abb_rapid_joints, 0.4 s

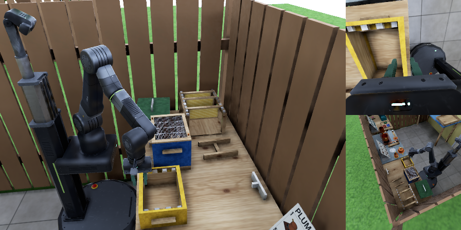R joints 45 35 88 0 57 -138, 356 -384 158, 0 1 -100, -100 -6 0, 36. Torso joints 384. Base. Camera 483 -1147 948, 3 85 -52, 100 -5 -3
MoveAbsJ [44.7,35.5,88.2,0.3,56.6,-138.2], vmax, fine, tool0;
g_MoveTo 36.1;
Set_torso [383.6];
Set_base [0.0,0.0,0.0];

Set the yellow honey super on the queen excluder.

MoveAbsJ [44.2,36.0,89.7,0.1,54.3,-137.7], vmax, fine, tool0;
Set_base [0.0,0.1,0.0];
